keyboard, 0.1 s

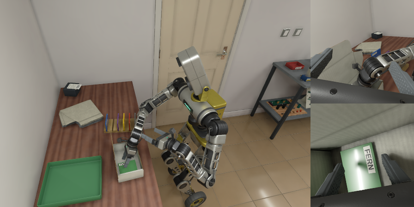R -160 1118 746, -35 85 -40, -26 32 91, 73. L 0 829 737, -80 7 59, 57 39 72, 110. Base. Camera 1159, 2 64 77, 100 -3 0

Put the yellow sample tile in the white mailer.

R> r14 w2 x11
